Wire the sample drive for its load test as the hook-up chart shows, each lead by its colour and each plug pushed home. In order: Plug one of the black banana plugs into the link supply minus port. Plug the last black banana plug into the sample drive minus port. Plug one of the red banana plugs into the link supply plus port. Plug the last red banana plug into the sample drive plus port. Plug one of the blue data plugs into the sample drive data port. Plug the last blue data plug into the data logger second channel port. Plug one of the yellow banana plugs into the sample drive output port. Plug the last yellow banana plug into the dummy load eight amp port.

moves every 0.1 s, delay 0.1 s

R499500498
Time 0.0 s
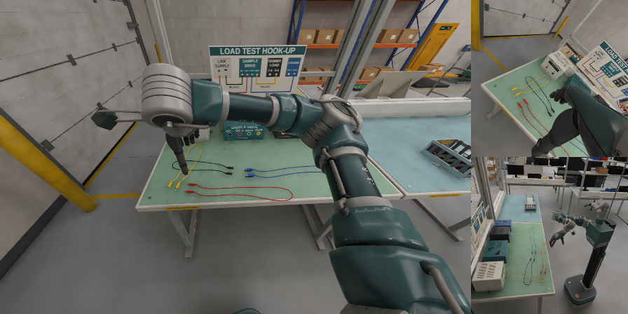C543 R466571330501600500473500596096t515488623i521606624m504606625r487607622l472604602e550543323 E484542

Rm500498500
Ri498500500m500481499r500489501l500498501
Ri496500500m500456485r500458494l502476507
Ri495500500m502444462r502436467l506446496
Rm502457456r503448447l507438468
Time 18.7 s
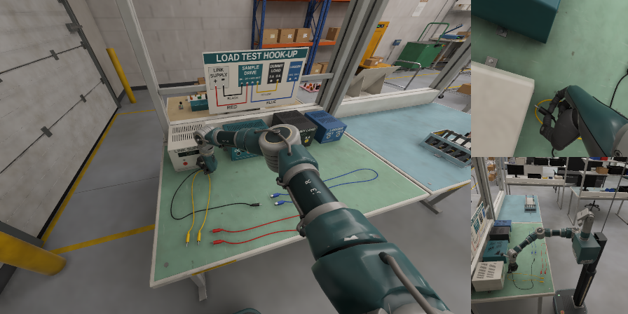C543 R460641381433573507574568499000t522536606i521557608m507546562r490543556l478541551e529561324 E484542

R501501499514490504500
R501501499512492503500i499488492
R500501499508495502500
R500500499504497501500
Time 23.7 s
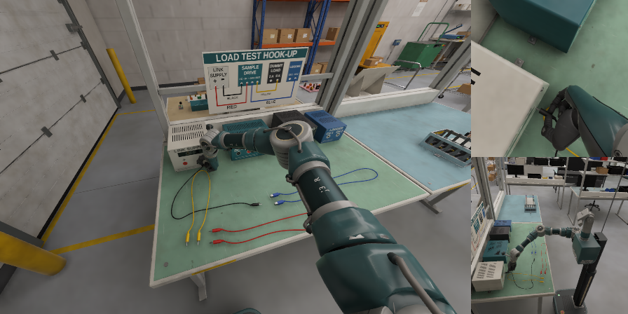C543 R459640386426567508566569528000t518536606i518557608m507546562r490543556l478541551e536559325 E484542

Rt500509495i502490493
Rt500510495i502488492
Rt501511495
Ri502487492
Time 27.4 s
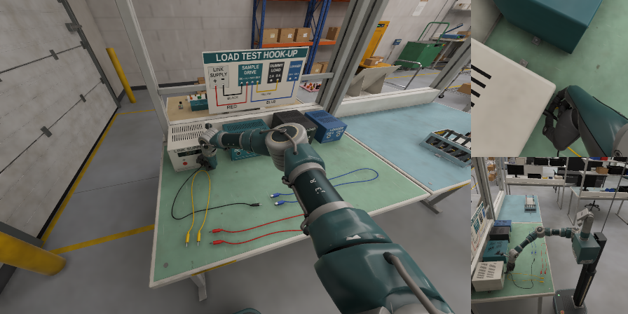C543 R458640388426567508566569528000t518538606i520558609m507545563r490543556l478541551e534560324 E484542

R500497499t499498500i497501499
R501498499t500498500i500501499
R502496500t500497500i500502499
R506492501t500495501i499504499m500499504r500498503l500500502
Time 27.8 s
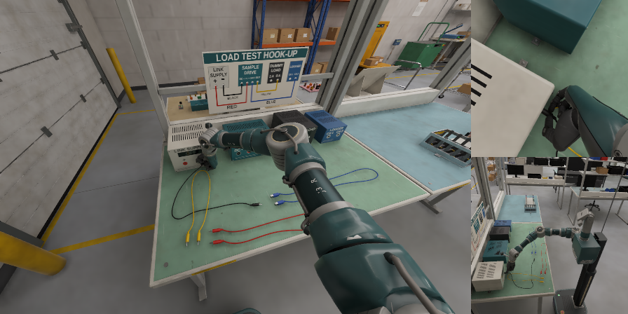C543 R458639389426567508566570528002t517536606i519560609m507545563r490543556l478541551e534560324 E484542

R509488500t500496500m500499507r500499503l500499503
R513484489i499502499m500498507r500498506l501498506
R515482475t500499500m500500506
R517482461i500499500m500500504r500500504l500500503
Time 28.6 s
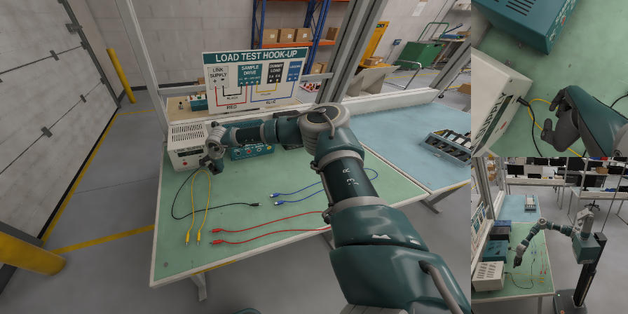C543 R467629372426567509566570528007t517531606i518563608m507544573r490541564l478540558e552547323 E484542

Rr500499501l501500501
Rr500499501
hold
R499499498
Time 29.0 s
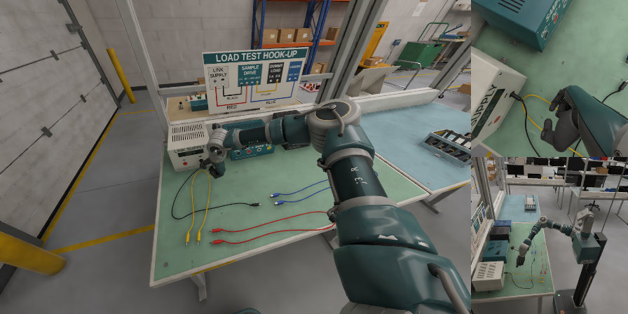C543 R469628368426567508566570528007t517531606i518563608m507543574r490540566l479539560e554545323 E484542

hold
R500499498501503498500
R502500497502508497500
R504500494503515494500
R510501492504522492500
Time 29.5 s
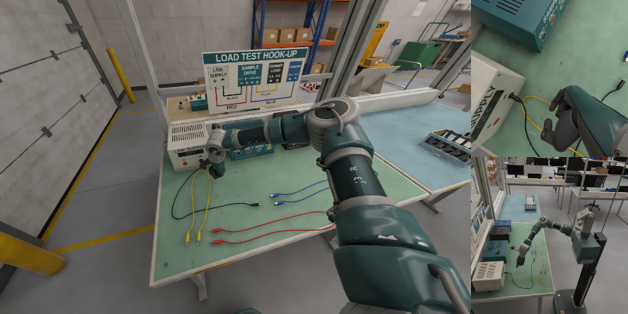C543 R469628368428568512569568525007t517531606i518563608m507543574r490540566l479539560e553544323 E484542

R515502489504527490500
R521502487503530488500
R526503484501531487500
R530503483500531487500e482494500
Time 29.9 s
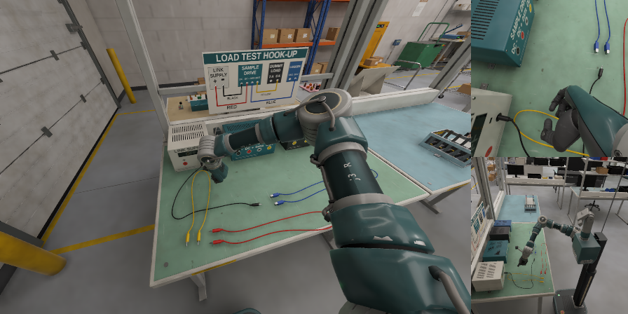C543 R476629365447575538582557502007t517531606i518563608m507543574r490540566l479539560e547540323 E484542

R532504482499532487500
R531503482498532488500
R531504482496532488500
R531504483495531488500
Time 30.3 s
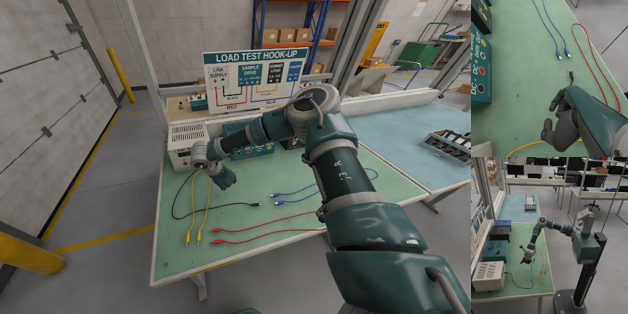C543 R490630359481582554583542464007t517531606i518563608m507543574r490540566l479539560e541538323 E484542

R531504483493531489500e502518503
R531503483492531490500e507523504
R532505483491531491500e509521503
R531506483491531491500
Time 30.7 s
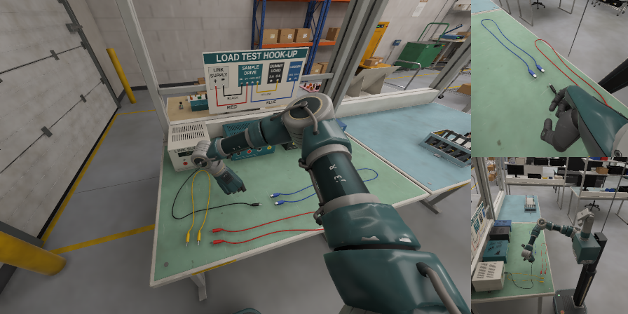C543 R504632352517587546565526428007t517531606i518563608m507543574r490540566l479539560e542544324 E484542

R528510483490531492500
R523515484489531494500
R518520485489528496500
R512522487492521497500
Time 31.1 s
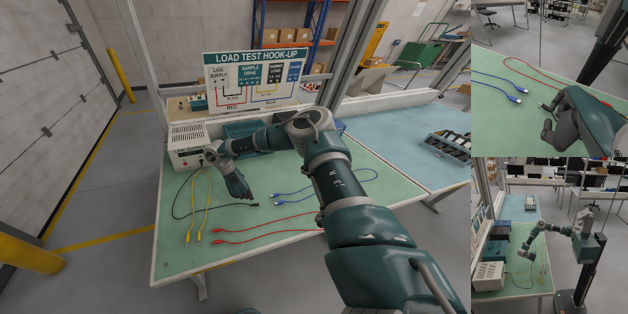C543 R517636344542589521529508405007t517531606i518563608m507543574r490540566l479539560e546552324 E484542

R506520490495512498500
R502515493498505500500
R500508495
R500503498501500500500
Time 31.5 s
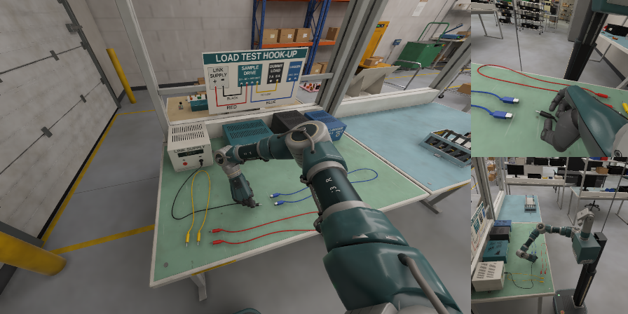C543 R521645340546589504509499400007t517531606i518563608m507543574r490540566l479539560e547560324 E484542

hold
hold
hold
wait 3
R500503495
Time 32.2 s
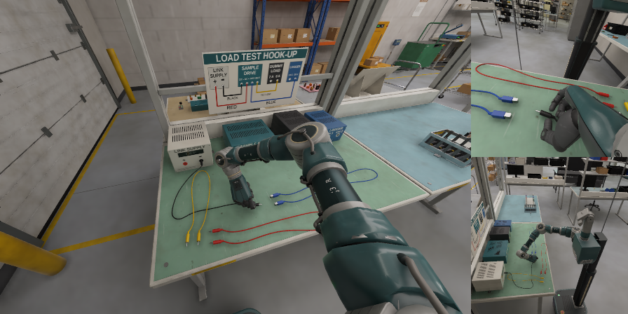C543 R521646340547588504509500400007t517531606i518563608m507543574r490540566l479539560e547560324 E484542

R502508491
R502512491
R501512493
R500510496
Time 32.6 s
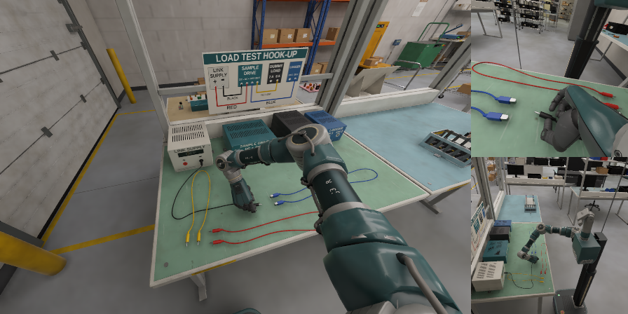C543 R521649337547588504509500400007t517531606i518563608m507543574r490540566l479539560e548561324 E484542

R500508498
R499507499
R499505499
R499504499
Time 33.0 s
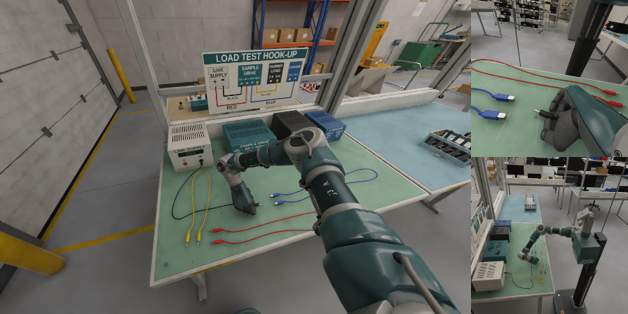C543 R521652337547588504509500400007t518531606i518563607m507543574r490540566l479539560e547563324 E484542

hold
hold
R500504499t499505501i500496501
R500505499
hold
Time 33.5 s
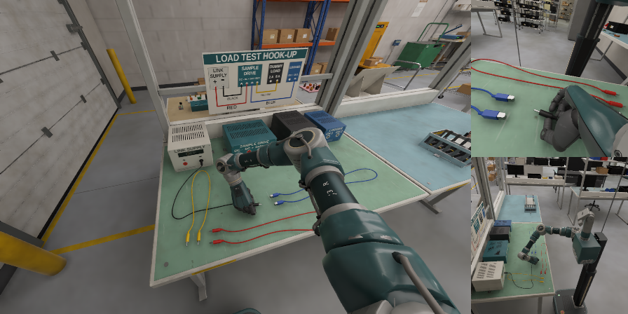C543 R521652337547588504509500400005t518533606i518562607m507543574r490540566l479539560e547564325 E484542

Ri500496500
Rt499499500i500496500
Rt499497500i499500500
Rt499503498i500496499m500500499r500500499l500500499
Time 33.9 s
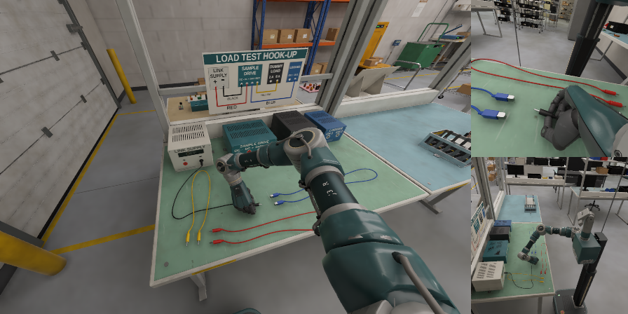C543 R521652337547588504509500400002t519534606i519558607m507543574r490540566l479539560e547564325 E484542

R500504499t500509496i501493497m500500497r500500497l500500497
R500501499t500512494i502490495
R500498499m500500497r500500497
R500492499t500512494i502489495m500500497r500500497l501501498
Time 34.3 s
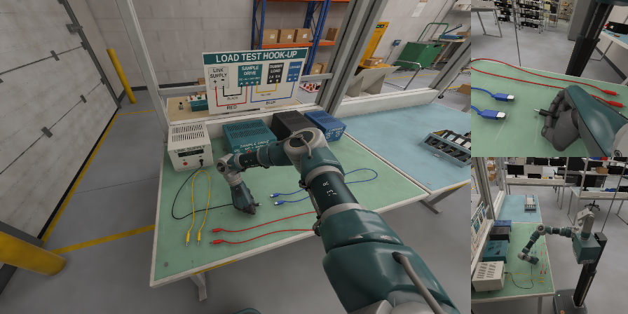C543 R521652337546588504509500400000t519536605i519557606m507543571r490540563l479539557e547564324 E484542

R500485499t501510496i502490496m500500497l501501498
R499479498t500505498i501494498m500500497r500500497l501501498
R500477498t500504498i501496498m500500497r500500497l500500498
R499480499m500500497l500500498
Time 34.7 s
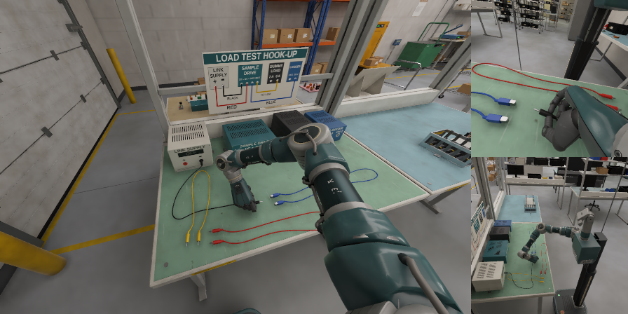C543 R522645337546588504509500400000t518536605i519557607m507543567r490540560l479540554e550559324 E484542

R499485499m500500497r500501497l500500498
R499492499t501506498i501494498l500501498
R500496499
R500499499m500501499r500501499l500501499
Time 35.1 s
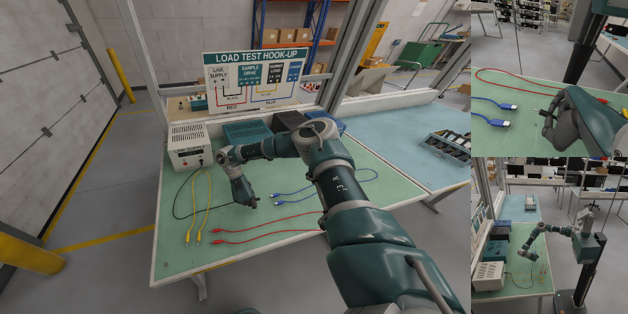C543 R521641337547588504509500400000t518536606i519557607m507543564r490541557l479541552e550557324 E484542

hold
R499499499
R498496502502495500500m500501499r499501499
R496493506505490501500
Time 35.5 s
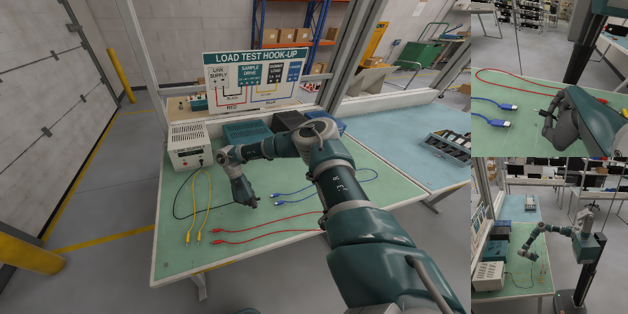C543 R521641337547588504509500400000t518536606i519557608m507544563r490542556l478542551e551557324 E484542

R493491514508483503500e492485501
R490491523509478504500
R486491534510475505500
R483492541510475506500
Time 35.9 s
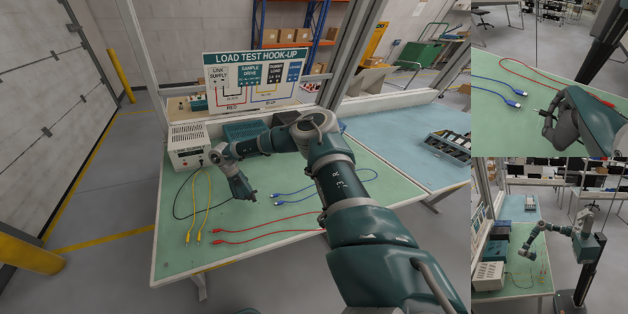C543 R517638348537589528538513408000t518536606i519557608m507545563r490542556l478542551e547551324 E484542

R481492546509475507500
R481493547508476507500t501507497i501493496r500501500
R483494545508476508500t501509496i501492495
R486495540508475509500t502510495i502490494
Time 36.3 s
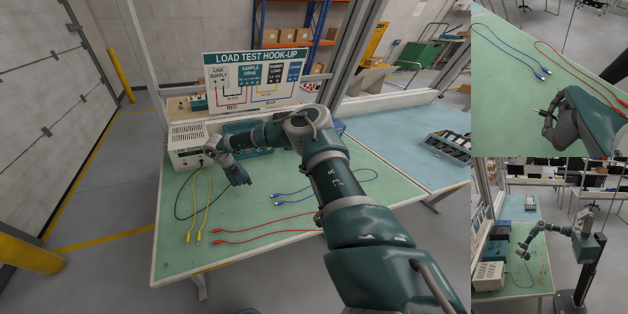C543 R511635365518587545561526425000t518536606i519557608m507545563r490543556l478542551e543549324 E484542

R491496533507474510500t502511494i502489493
R496498526506474510500t502513493i502488492
R500500519505475510500i500487491
R503501513504475511500t502514492i501486491e531496495
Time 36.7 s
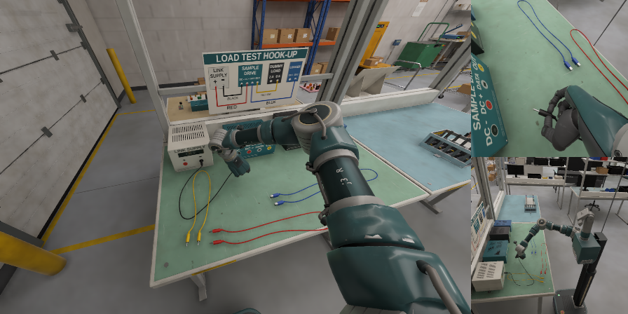C543 R506634379488583554579541454000t518536606i519557608m507545563r490543556l478542551e548547324 E484542

R507502505502475512500
R510504499501475512500
R512505496501475511500t501512494i502488493
R512506496500475511500t501508497i502492496l500500499
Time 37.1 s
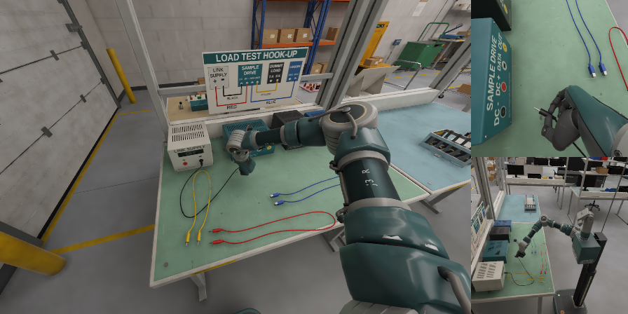C543 R508635381457578546582555484000t519536606i519557608m507545563r490543556l478542551e562546321 E484542

R510507500499476511500t501506498i500493496
R507507505498478510500t502507496i496493495
R503507511497480508500
R499506516497482507500i500494496
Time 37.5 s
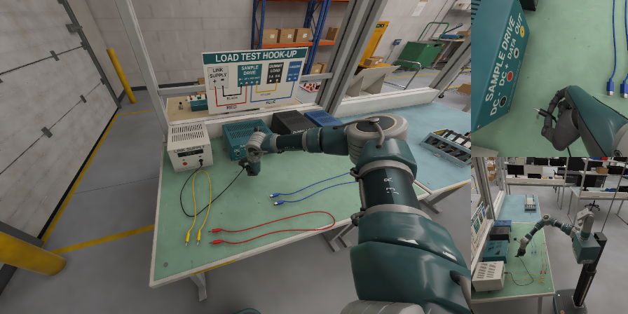C543 R511638382432570524573567510000t519536607i520557608m507545563r490543556l478542550e576551316 E484542

R494505522498489505500
R492504525500495502500
R492502520t501506497
R495500513
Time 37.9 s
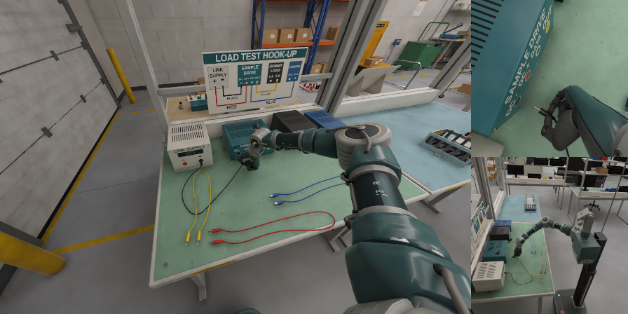C543 R508641391427567515569571516000t519536606i519557608m507545563r490543556l478542550e571557318 E484542

hold
hold
R500500499
hold
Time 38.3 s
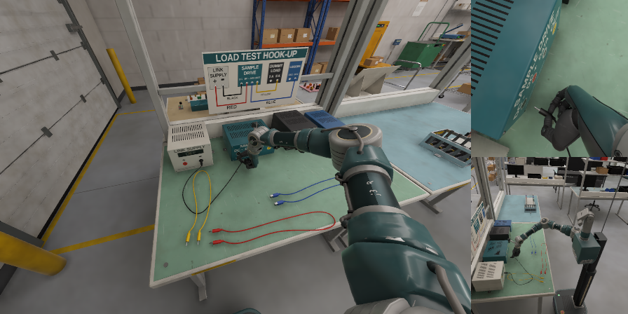C543 R508640392427567516569571516000t519536606i519557608m507545563r490543556l478542550e570557319 E484542

hold
R499499498
hold
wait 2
R500499503498493499500
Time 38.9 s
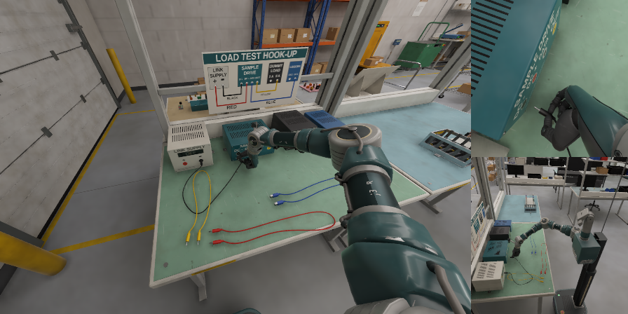C543 R508641393428567516569571516000t519536606i519557608m507545563r490543556l478542550e570557319 E484542

R500499507497487499500
R499500506497488499500
R499500503498493500500
R499499500499497500500
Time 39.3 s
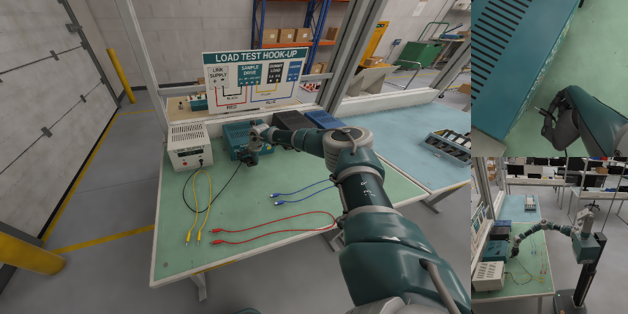C543 R508641395427568504567571522000t519536606i519557608m507545563r490543556l478542550e567560320 E484542

hold
hold
hold
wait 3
R498499501500499500500
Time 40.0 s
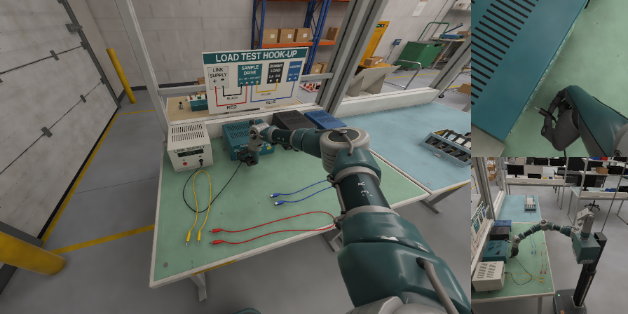C543 R508641395427568502567571523000t519536606i519557608m507545563r490543556l478542550e566560320 E484542

R497499504
R497499505
R498499504
R498499503
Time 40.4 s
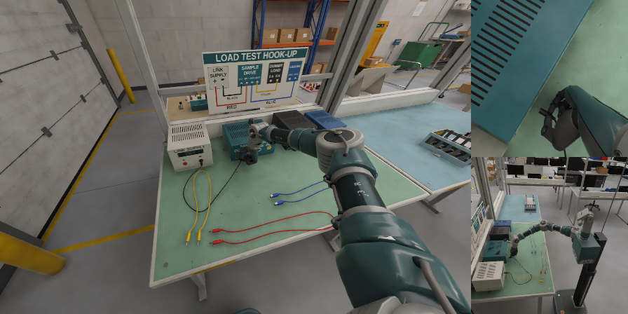C543 R507641397427568501566571524000t519536606i519557608m507545563r490543556l478542550e564561321 E484542

R498499502
R498499503
R498499503
hold
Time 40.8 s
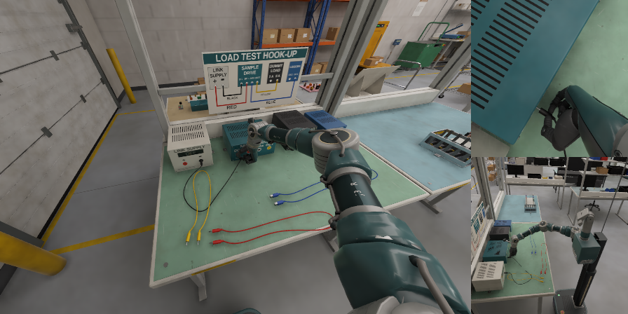C543 R507641399427568501566571524000t519536606i519557608m507545563r490543556l478542550e561562321 E484542

Rt501507497i501492495
Rt501509496i501491494
Rt501510495i502490493
Rt502512494i503489493
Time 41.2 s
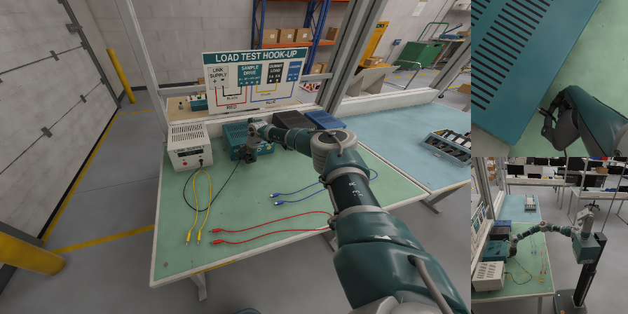C543 R507641399427568501566571524000t519536606i518557608m507545563r490543556l478542550e561562322 E484542

Rt502513493i503487492
Rt501513493i501486491
Ri498484488
Rt502511495i501487491
